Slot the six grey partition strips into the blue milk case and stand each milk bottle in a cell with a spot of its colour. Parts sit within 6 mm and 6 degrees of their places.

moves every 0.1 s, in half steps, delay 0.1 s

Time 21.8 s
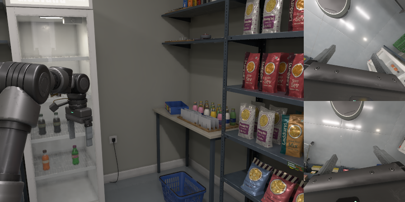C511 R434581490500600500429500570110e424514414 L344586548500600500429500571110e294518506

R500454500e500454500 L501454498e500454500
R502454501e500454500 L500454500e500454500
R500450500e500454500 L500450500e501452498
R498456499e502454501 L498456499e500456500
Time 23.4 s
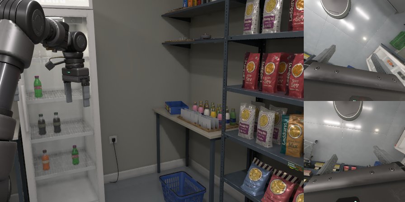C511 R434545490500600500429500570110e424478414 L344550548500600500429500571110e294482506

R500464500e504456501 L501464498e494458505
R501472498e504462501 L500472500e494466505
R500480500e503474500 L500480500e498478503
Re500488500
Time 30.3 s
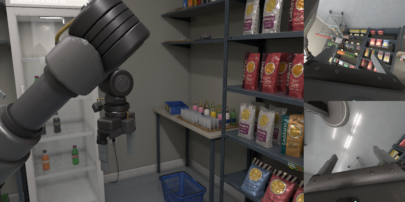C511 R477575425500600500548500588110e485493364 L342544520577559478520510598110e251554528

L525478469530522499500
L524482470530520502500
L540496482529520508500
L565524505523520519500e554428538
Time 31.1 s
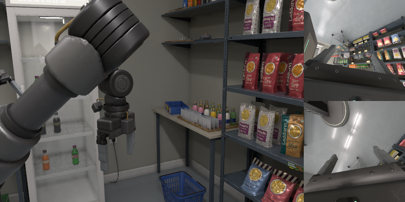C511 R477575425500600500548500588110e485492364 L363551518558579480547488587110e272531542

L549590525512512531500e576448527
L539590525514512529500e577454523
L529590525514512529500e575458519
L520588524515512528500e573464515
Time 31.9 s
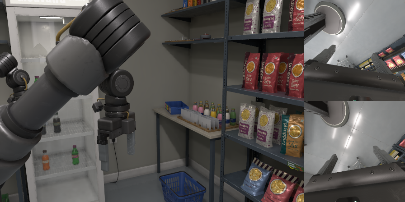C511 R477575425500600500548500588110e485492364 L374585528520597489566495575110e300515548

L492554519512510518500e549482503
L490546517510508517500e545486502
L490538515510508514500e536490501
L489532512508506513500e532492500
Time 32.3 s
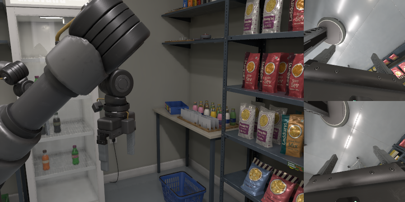C511 R477575425500600500548500588110e485492364 L372595531507600496570498571110e309513549

L490526510507506510500e527492500
L491518509504504508500e519494501
L494512505e513498499
L498506503502502501500
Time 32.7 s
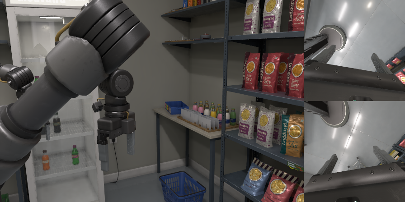C511 R477575425500600500548500588110e485492364 L371600533501600499573500568110e314512549

L499502502502500501500
hold
hold
L516502492500502500500
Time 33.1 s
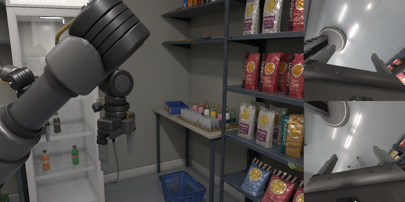C511 R477575425500600500548500588110e485492364 L370600534500600500573500568110e314511549

L535506478
L567512457500504500500
L595516435500506500500
L613520413500508500500e649486476
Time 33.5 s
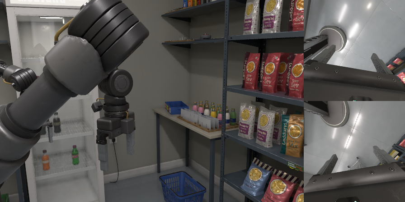C511 R477575426500600500548500588110e485492364 L379602528500600500575500567110e329510548

L614522397500508500500e657490462
L605522383498508499500e653496449
L595524373498508499500e649504439
L583522365498506499500e642506427
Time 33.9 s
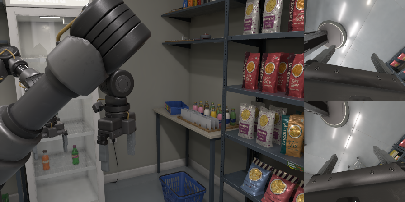C511 R477575425500600500548500588110e485492364 L400606508499600500578501562110e360509538

L573522363498506499500e632510417
L561520362498506499500e618510412
L544520372500506500500
L529514400501506498500
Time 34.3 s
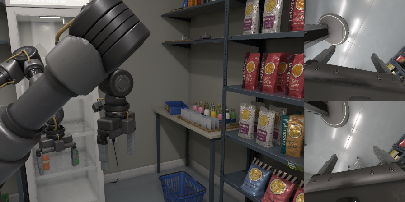C511 R477575425500600500548500588110e485492364 L414611481499600500581501559110e384511522

L515508434
L505504472498502499500
hold
L499500502
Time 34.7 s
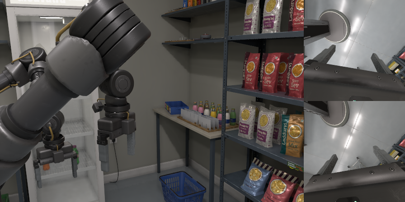C511 R477575425500600500548500588110e485492364 L417612469500600500582500557110e390512515

hold
hold
hold
hold
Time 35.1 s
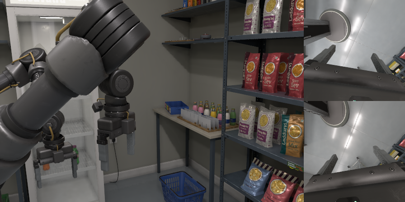C511 R477575425500600500548500588110e485492364 L417612469500600500582500557110e390512516

B503500502
B509500506
B517500511
B524500516
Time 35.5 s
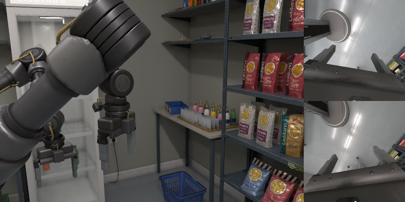C511 R478575427500600500547500588110e488492368 L417612471500600500581500558110e390512518

B531501521
R503502507 B537501525
B543501528
B548501531
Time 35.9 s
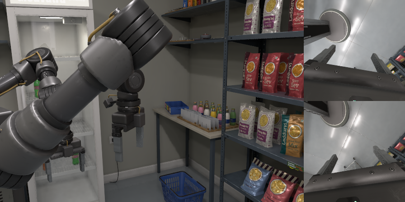C511 R486575446500600500541500591110e500492388 L423612485500600500578500563110e393512531

B554502536
B559502539
L499502504 B563502541
B567503543
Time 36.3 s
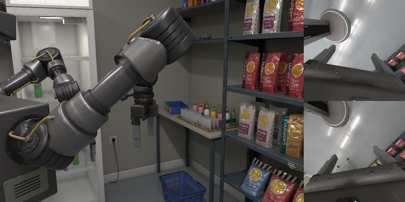C511 R497575476500600500532500595110e517492422 L430612508500600500571500571110e395512552

B571503547
R498498503 B573503548
B573503548
B576504551
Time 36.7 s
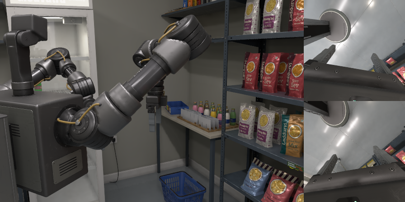C511 R506575517500600500518500598110e533492467 L435613540500600500560500580110e394512579

B577504550
L498500503 B576504549
R497500500 B576504548
B574504548
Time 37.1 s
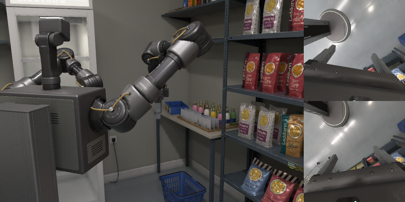C511 R508575562500600500504500600110e543492516 L435612574500600500548500588110e389512607

B572503546
B570503545
B567503543
B563503541
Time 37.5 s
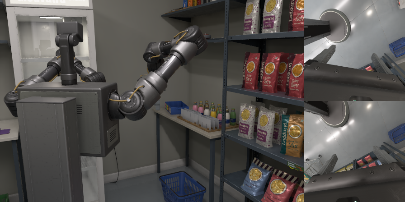C511 R505575603500600500490500600110e546492563 L431612606500600500536500593110e381512631

B557503537
B552502533
B547502529
R500498493 B542502526
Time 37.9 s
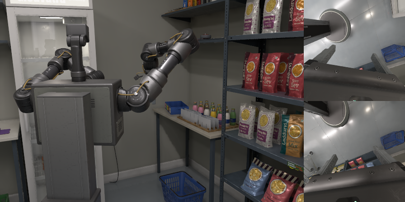C511 R499575636500600499479501598110e544492598 L424613631500600499525501597110e373512649

B535501523
B529501517
R501498496 L502498497 B522501513
L502498494 B515501510
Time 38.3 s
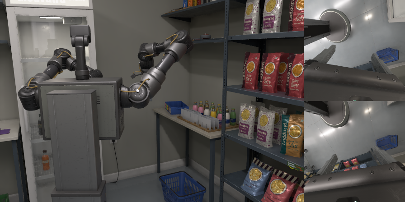C511 R493575656500600499473501596110e541492618 L419613645500600499519501598110e367512659

B508501505
hold
hold
hold
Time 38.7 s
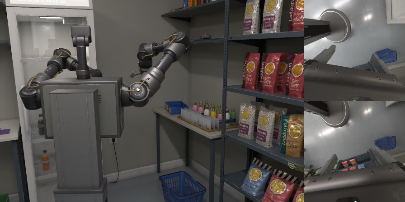C511 R493575659500600500472500596110e541492620 L419613648500600500518501598110e367512661

hold
hold
hold
hold
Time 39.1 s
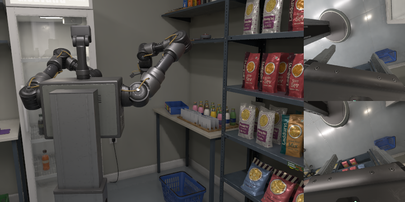C511 R492575659500600500472500596110e541492620 L418613647500600500518500598110e366512661

hold
B500500500
B503500499
B508500497
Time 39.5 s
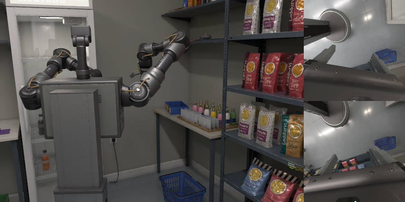C511 R492575659500600500472500596110e541492621 L418612647500600500518500598110e366512661

B514500493
B520500488
B527499484
B532499480
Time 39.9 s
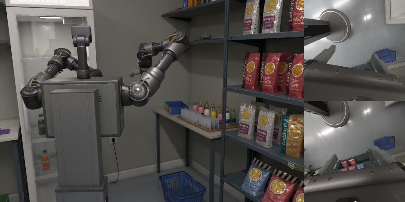C511 R493575664500600500472500596110e542492627 L419612654500600500518500598110e368512669

B538499478
B543499478
B548498475
B552498473
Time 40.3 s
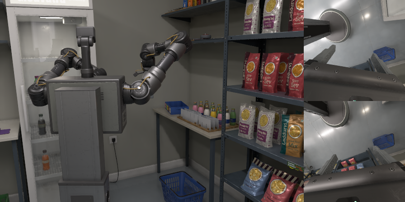C511 R498575677500600500477500597110e546492638 L424612670500600500523500597110e374512689

B556497473
R503500500 B562497473
B565497473
B569497473
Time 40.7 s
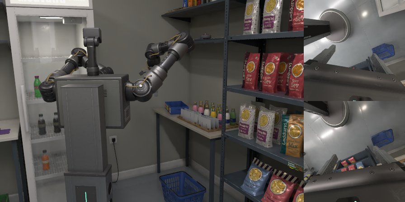C511 R508575694500600500485500599110e552492652 L433612693500600500531500595110e385512717

B570497472
B573497471
B575497471
B577497470
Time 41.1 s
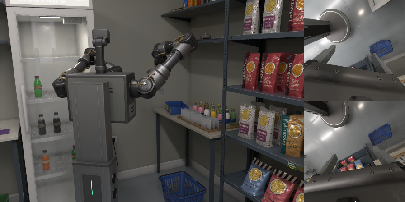C511 R520575716500600500494500600110e561492670 L446612721500600500539500592110e400512750

B576497471
B577497471
B578497471
B577497471
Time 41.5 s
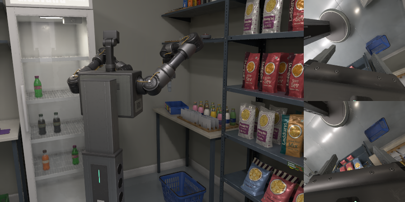C511 R536575738500600500503500600110e572492689 L462613750500600500547500588110e419512783

B577497470
B574497471
B572498473
B569498474
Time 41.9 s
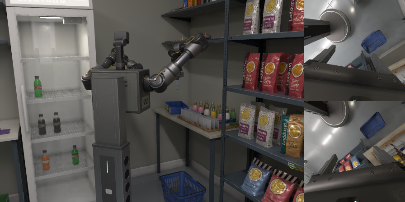C511 R553575759500600500512500599110e585492706 L481613777500600500555501584110e441512813

B567498474
B564498474
B561498477
B555498479
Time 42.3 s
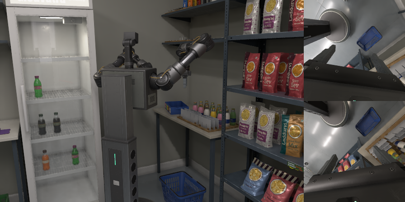C511 R570575775500600500519500598110e597492720 L499612799500600500561500579110e461512838

B551499481
B546499484
R495498497 B541499485
B536499486
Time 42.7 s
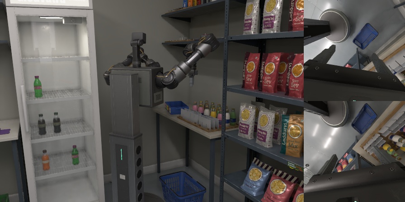C511 R583575787500600500525500597110e606492729 L514613815500600500566501575110e478512855

B531499490
B526500493
B519500495
B513500496
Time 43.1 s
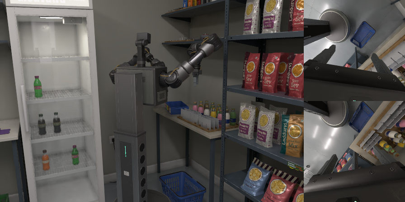C511 R591575793500600500528500596110e612492735 L523613824499600500568501573110e487512864

B507500497
hold
hold
hold
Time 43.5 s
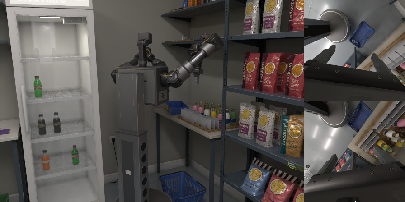C511 R592575795500600500529500596110e613492736 L524612826500600500568500573110e488512865

hold
hold
hold
hold
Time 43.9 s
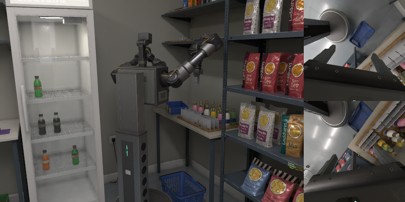C511 R593575795500600500529500596110e613492736 L525612826500600500569500573110e488512865

hold
B500500499
B500500496
B500500490
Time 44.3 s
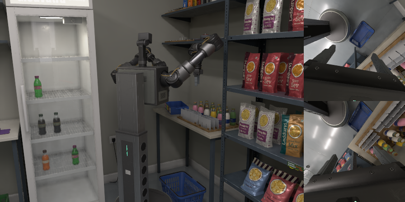C511 R593575794500600500529500596110e612492735 L525612825500600500569500572110e489512865

B500500483
B501500477
B501500472
R501500498 L501500498 B501500468
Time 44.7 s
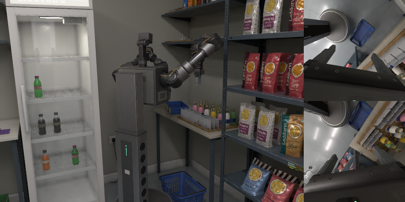C511 R595575787500600500535500594110e611492728 L529612823500600500573500568110e496512864

B501500463
B501500457
R500500497 B501500452
B501500447
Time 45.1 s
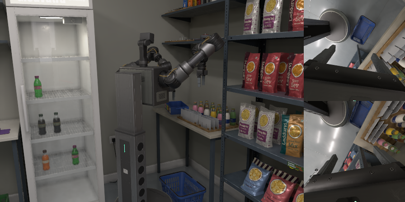C511 R599575773500600500546500589110e608493712 L538613816500600500581500559110e510512862

B501500442
L501500498 B501500438
B501500435
B501500430
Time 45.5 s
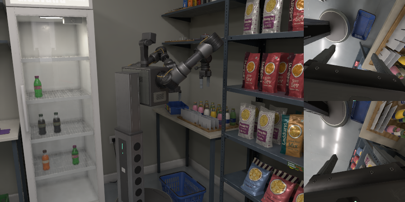C511 R601575752500600500561500579110e599493690 L549613805500600500590500544110e529512855

B501500427
R500500497 B502500424
B502500421
B502500419
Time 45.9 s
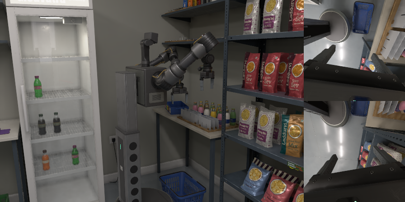C511 R599575725500600500577500564110e584493665 L559613788500600500597500523110e551512842

B501500416
B502500414
L498498499 B502500412
R498498499 B502500411
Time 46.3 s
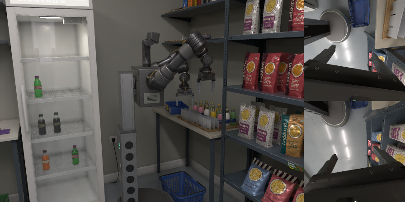C511 R589575697500600500590500543110e560493642 L566613768500600500600500499110e571512821

B501500410
B502499409
B502499409
B502499410
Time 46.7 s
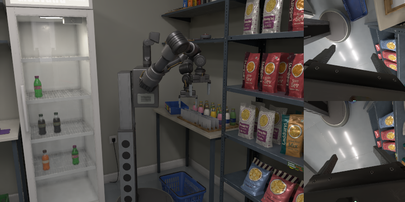C511 R572575670500600500598500519110e529493625 L568612745500600500596500473110e587512795

B501499410
B502499412
B502499413
B502499414
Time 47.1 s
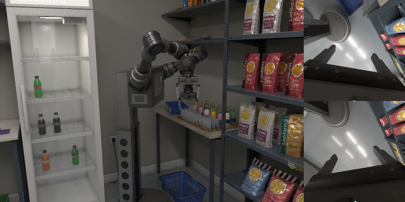C511 R549575649500600500600500493110e496493617 L564612722500600500586500449110e595512766

B501499416
B501499418
B501499421
B502499424
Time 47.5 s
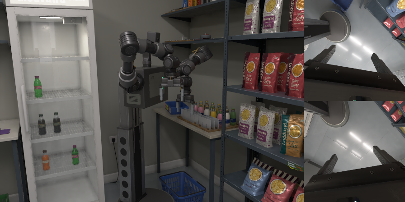C511 R523575636500600500595500470110e464493617 L555612703500600500572500430110e596512739

B502499427
R502500501 B501499431
B501499435
L500500503 B501499439
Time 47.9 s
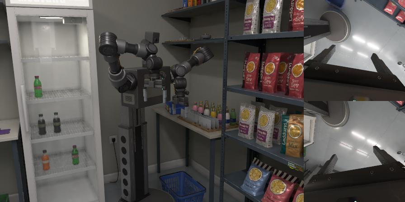C511 R499575630500600500587500451110e438493623 L545612689500600501556501417110e591512716

B501499443
B500499448
B500499451
R502500501 B500499457
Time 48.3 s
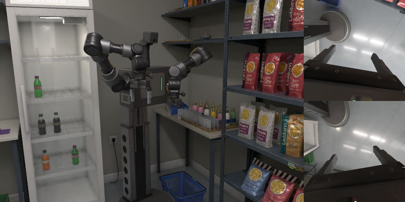C511 R481575628500600500578500438110e419493631 L535613680500600500542500409110e585512699

B501499461
B501499467
B500499473
B500499479
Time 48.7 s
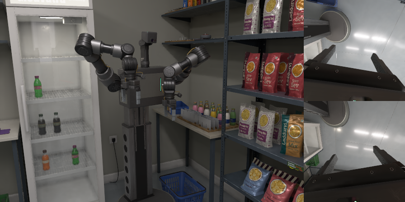C511 R469575629500600500572500430110e407493638 L527613675500600501533500406110e579512689

R503498502 B500499484
L503498502 B500499489
R503500500 L502500501
L502500501
